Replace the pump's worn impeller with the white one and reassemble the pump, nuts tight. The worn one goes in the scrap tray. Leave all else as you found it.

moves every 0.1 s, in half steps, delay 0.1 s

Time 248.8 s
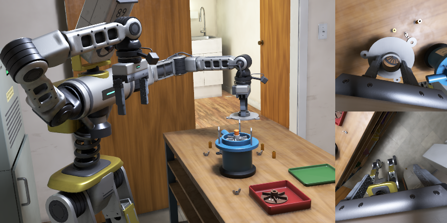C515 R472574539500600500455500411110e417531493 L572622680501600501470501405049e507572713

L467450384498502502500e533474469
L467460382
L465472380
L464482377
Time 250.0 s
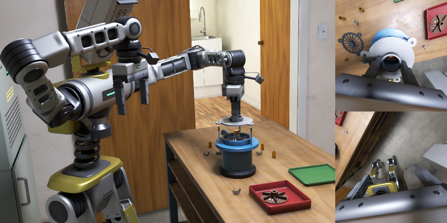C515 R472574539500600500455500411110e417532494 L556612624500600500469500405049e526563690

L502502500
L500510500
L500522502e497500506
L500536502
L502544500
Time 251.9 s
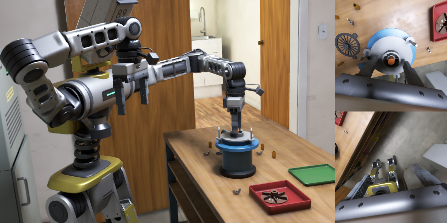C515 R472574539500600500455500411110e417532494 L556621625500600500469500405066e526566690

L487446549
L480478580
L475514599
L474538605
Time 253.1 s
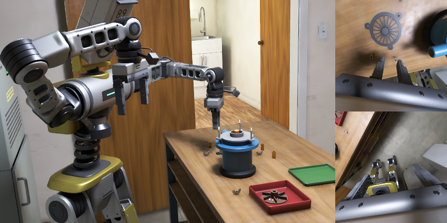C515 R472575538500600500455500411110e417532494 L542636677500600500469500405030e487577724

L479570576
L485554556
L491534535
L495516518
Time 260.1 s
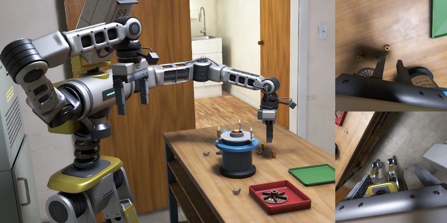C515 R472574539500600500455500411110e417532494 L593645652499600500469500405030e530575683

L512526504
hold
hold
L500500500
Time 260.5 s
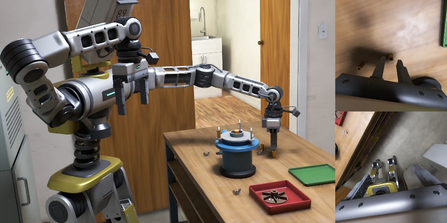C515 R472574539500600500455500411110e417532494 L597652653500600500469500405030e532579679

hold
L502508500
L502516500
L500528500
L500534500
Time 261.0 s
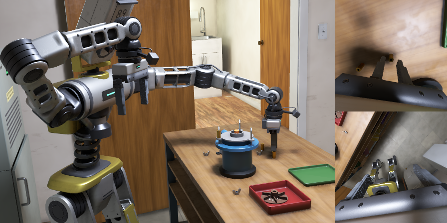C515 R472574539500600500455500411110e417532494 L597654653500600500469500405030e532580679

L500526500
L500514500500500500470
hold
hold
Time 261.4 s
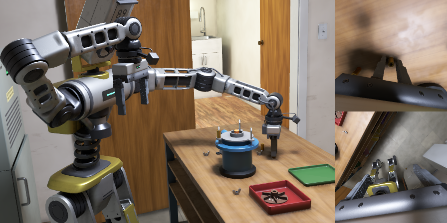C515 R472574539500600500455500411110e417532494 L597659653500600500469500405013e532583677

hold
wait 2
L500496500
L496486497
L485462480
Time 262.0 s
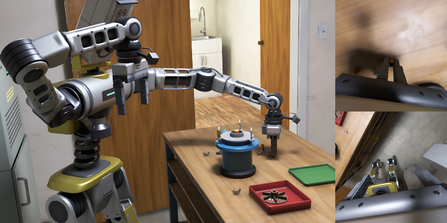C515 R472575539500600500455500411110e417532494 L597659653500600500469500405013e532583677

L470440457
L460418443
Re500500500 L453406436e493450519
L452400432e495452509
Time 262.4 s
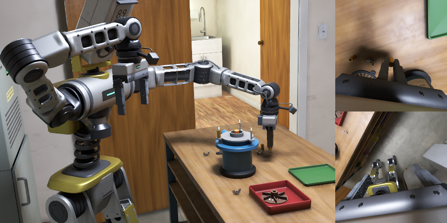C515 R472574539500600500455500411110e417532494 L590644644501600500469500405013e531576682

L450400432e496456501
L448402428e499460492
L446408425e503464482
L445418421e506464471
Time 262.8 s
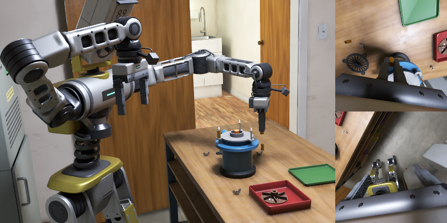C515 R472574539500600500455500411110e417532494 L579623629501600500469500405013e530566683

L443432421e507466465
L453458436
L468482455
L485496478
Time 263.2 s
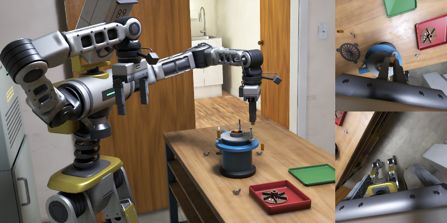C515 R472574538500600500455500411110e417532494 L568611614500600501469501405013e531559676

hold
L500500500
hold
L500502500
L500510500
L498520500
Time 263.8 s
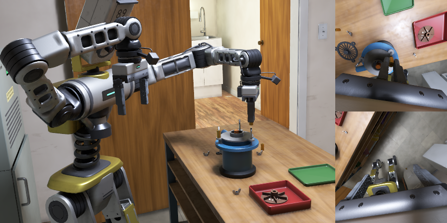C515 R472574539500600500455500411110e417532494 L567610612500600500469500405013e532559675

L498534500498498500500
L500542500
L502544500500500500500
L500540500
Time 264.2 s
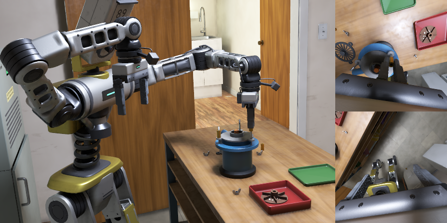C515 R472574539500600500455500411110e417532494 L567617612500600499470499405013e532562675

L500528500
L500516500500500500517
L500508500
hold
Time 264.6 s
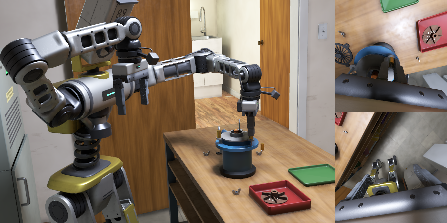C515 R472574539500600500455500411110e417532494 L567623612500600500470500405027e533564675

L500500500
hold
hold
L500490500
L500480500
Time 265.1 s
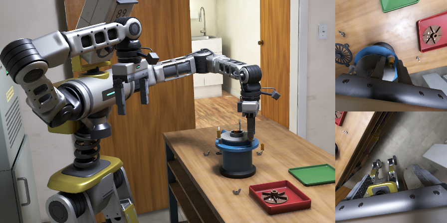C515 R472574539500600500455500411110e417532494 L567624612500600500470500405030e533564675

L500464500
L501452504
L510452530
L521468560
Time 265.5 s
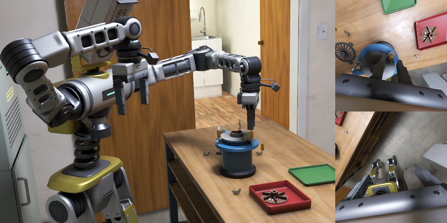C515 R472575538500600500455500411110e417532494 L567615613500600500470500405030e532562675

L533502588e480504554
L539534605e477516559
L538554609e475526559
L537564607e476528551
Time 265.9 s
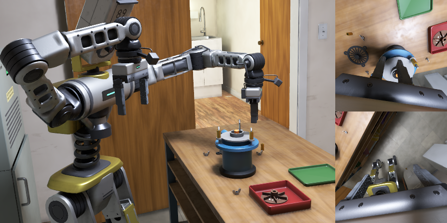C515 R472575539500600500455500411110e417532494 L574617632500600500470500405030e528563686

L537570603
L537572601
L536574598
L534576596
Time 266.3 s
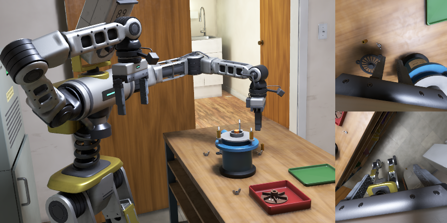C515 R472574539500600500455500411110e417532494 L582633655500600500470500405030e524569695

L533578592
L532574586
L524556566
L516536543
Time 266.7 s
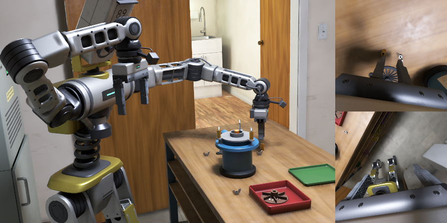C515 R472574539500600500455500411110e417532494 L589649674499600500470500405030e523575697

L507518519
hold
hold
hold
L500508500
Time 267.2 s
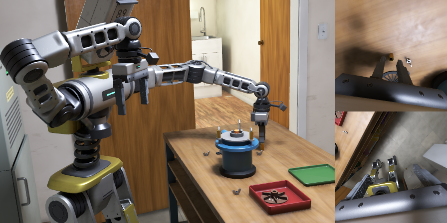C515 R472574539500600500455500411110e417532494 L590652678500600500470500405030e523577696

L500516498
L500526498
L502530500
L500526500
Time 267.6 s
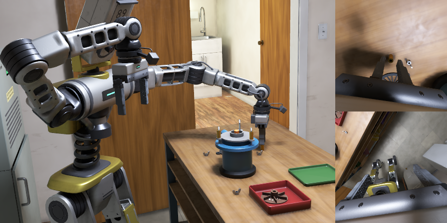C515 R472574539500600500455500411110e417532494 L590656678500600500470500405030e524579695

L500514498500500498470
L500506500
hold
hold
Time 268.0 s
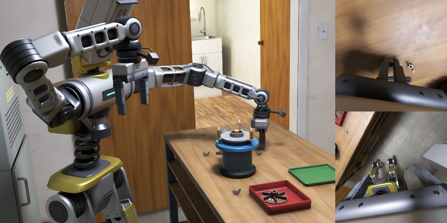C515 R472574538500600500455500411110e417532494 L591659678501600500470500405013e524580694

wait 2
L500496502
L498486498
L485462480
L469440461
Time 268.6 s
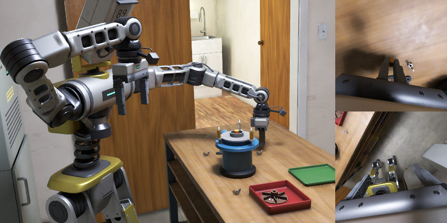C515 R472575539500600500455500411110e417532494 L590657677501600500470500405013e524580695

Re500500500 L459418449e479462529
L454406443
L452400440
L452400440
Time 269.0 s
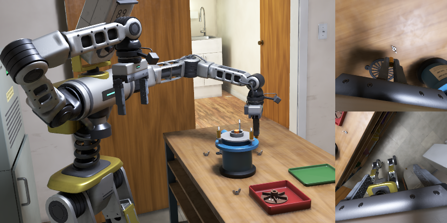C515 R472574539500600500455500411110e417532494 L581639666501600500470501405013e519573701

L451402436
L448406431
L444416427
L442432427
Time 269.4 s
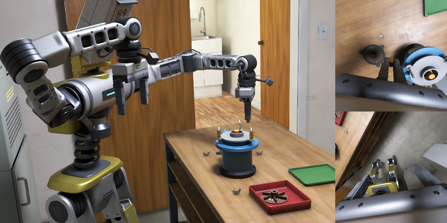C515 R472574539500600500455500411110e417532494 L570618652501600500470501405013e518568703

L454458441
L468482459e508484487
L483494477
hold
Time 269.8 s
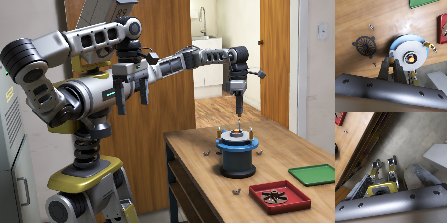C515 R472574539500600500455500411110e417532494 L561610640501600500470501405013e520564700

hold
hold
hold
L502510500
L502522502500502502500
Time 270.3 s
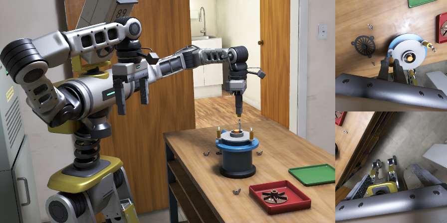C515 R472574539500600500455500411110e417532494 L561610640501600500470500405013e520563699

L502534502
L500542500
L500544500
L500540500
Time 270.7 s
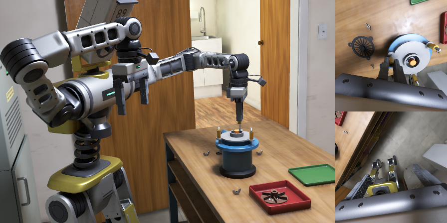C515 R472574539500600500455500411110e417532494 L561618640500600500469500405013e520565699

L500528500
L500516500500500500517
L500506500
hold
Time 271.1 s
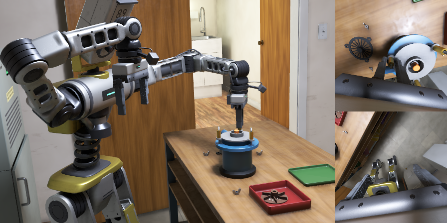C515 R472574539500600500455500411110e417532494 L561624640500600500469500405030e520567700

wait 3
L500492498
L500480500
L500464500
L499452506500500500515
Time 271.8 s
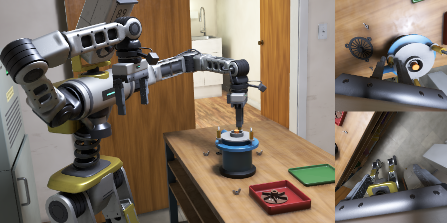C515 R472574539500600500455500411110e417532494 L561622640500600500469500405030e520567700

L499456534
L498472568
L497510589
L499546591
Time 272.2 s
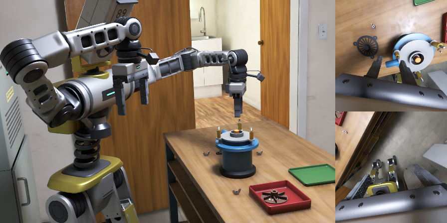C515 R472575538500600500455500411110e417532494 L561613648500600500469500405045e517566704

L498574583
L499588573
L499598563
L498600554
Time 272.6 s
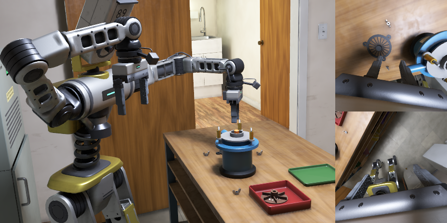C515 R472574539500600500455500411110e417532494 L561627666500600500469500405045e507572713

L499598546
L498592538
L498570526
L500546514
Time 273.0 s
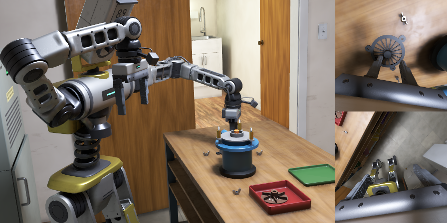C515 R472574539500600500455500411110e417532494 L560648676499600500469500405045e503575716

L501520506
L500506502
hold
hold
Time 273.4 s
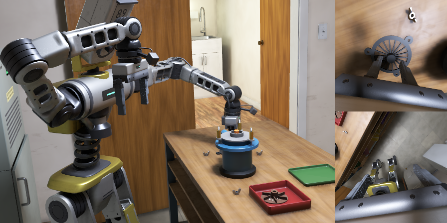C515 R472574539500600500455500411110e417532494 L560655678500600500469500405045e504576716

L500506500
L500512500500498500500
L500520500
L500526500
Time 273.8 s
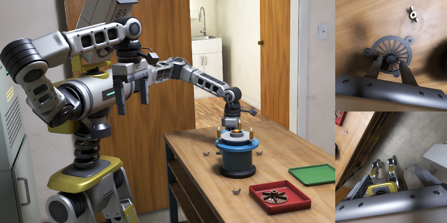C515 R472574539500600500455500411110e417532494 L560657678500600500470500405045e504576715

L500522498
L500512500500500500460
L500504500500500500460
L500502500500500500473
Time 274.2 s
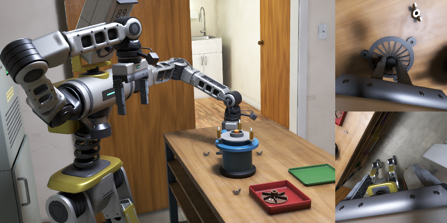C515 R472574539500600500455500411110e417532494 L560660678500600500470500405025e505576715

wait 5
L500496500
L500486500
L501458496
L500430490
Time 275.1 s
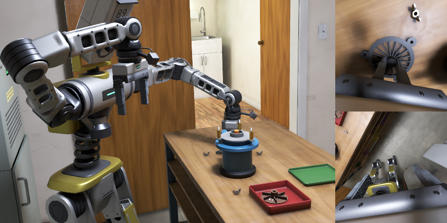C515 R472575539500600500455500411110e417532494 L560658678500600500470500405024e505576715

L499406482
L498392473500500500500
L497390465
L495392455
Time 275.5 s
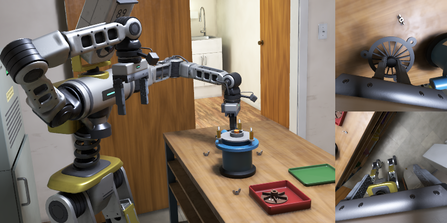C515 R472574539500600500455500411110e417532494 L560637673500600500470500405024e502575717

L494398443
L494406430
L494418418
L494432408e552468451
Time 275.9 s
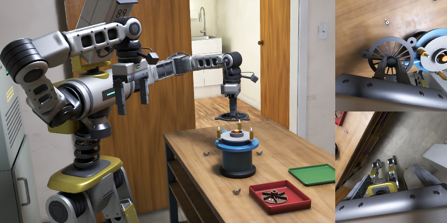C515 R472574539500600500455500411110e417532494 L559616660500600500470500405024e508572713

L493450398
L492468392
L490494391
L493516400
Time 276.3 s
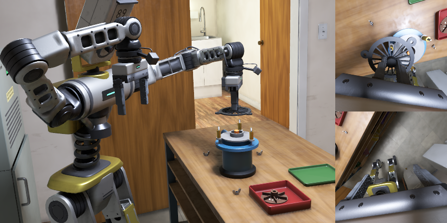C515 R472574539500600500455500411110e417532494 L557606638500600500470500405024e519565700

L494526430
L498528461
L498518486
L499506496
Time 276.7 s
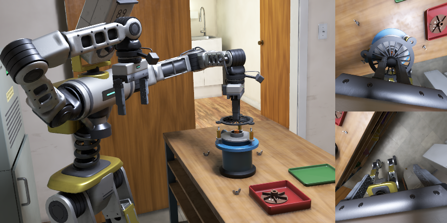C515 R472574539500600500455500411110e417532494 L556611624500600500470500405024e526565690

hold
hold
L502504502
L502512502
L500522500
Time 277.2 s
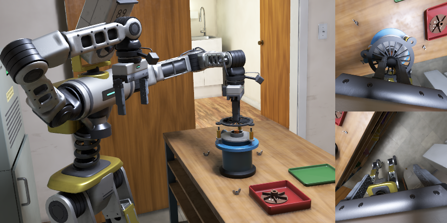C515 R472574538500600500455500411110e417532494 L556612624500600500470500405024e527565690

L498526500
L500522500
L500516500500500500521
L500508500
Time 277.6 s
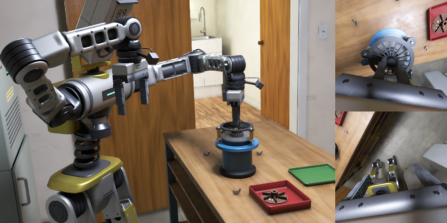C515 R472574539500600500455500411110e417532494 L556617624500600500470500405024e527567690

hold
hold
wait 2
L500486500
L497474508500498500485
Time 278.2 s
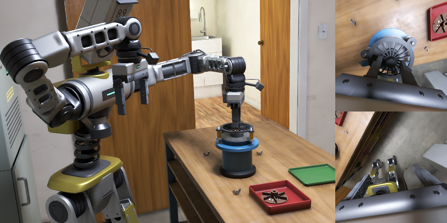C515 R472574539500600500455500411110e417532494 L556618624500600500470500405045e527567690

L478476539500486500500
L458488577500474500500
L447512599500464500500
L444536605500460500500
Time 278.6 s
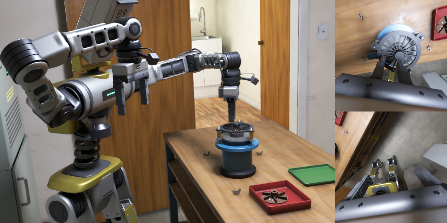C515 R472575538500600500455500411110e417532494 L551613633500600500480500402030e522567698

L447560599500460500500
L452576592500460500500
L455590582500460500500
L460598575500462502500
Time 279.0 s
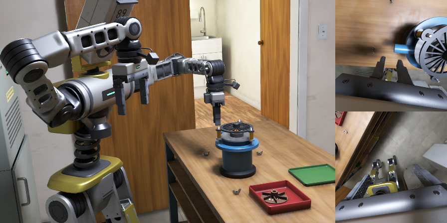C515 R472574539500600500455500411110e417532494 L540625654501600500510499400030e502573716

L466602564502462502500e437510529
Re500504500 L472602552502464500500e457508518
L481582536500472500500
L489554521500482500500
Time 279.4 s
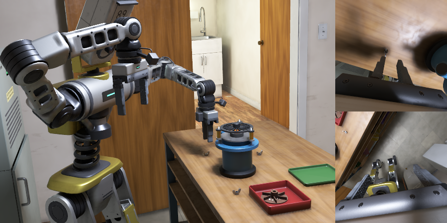C515 R472575539500600500455500411110e417532494 L532647668500600500537500407030e489576723

L497526510
L500508502500498500500
hold
hold
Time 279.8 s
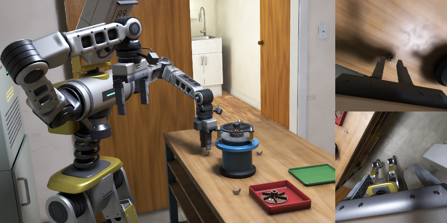C515 R472574538500600500455500411110e417532494 L531655671500600500545500411030e488575724

L500508498500498498500
L500518498500496498500
L500528500500496500500
L502532500
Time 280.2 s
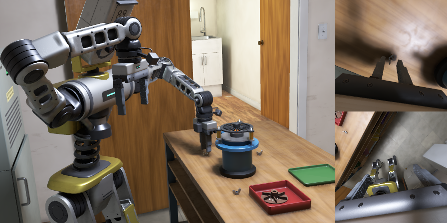C515 R472574539500600500455500411110e417532494 L531657671501600500547500412030e488575724

L502526500
L500514500500500500470
L498506500
hold
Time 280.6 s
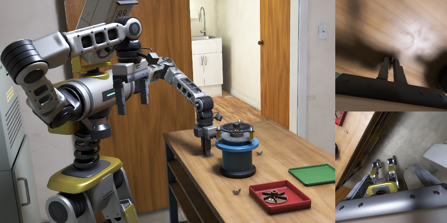C515 R472574539500600500455500411110e417532494 L531662671500600500547500412013e491576723

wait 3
L500496500
L500484498500504500500
L502454486500518500500
L504424470500536500500
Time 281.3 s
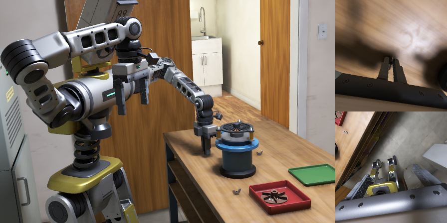C515 R472575539500600500455500411110e417532494 L531659671500600500545500411013e490576723

L507402453500550500500
L512394435500558500500
L514396421500560500500
L515402411502562502500e582486454
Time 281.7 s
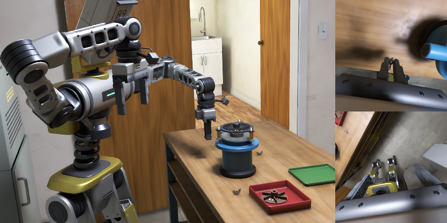C515 R472574539500600500455500411110e417532494 L533638659501600500508500400013e493575721

Re500498498 L517410401502562502500e592472437
L518420395500562500500
L518430392500560500500
L516442391500556500500
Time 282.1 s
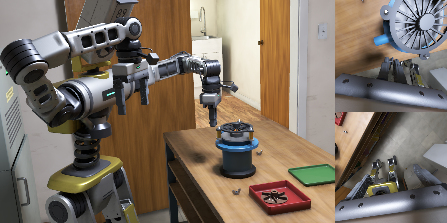C515 R472575538500600500455500411110e417532493 L536619638500600500462501407013e512570709

L513466413498544500500
L509486443498528500500
L506498473498514500500
hold
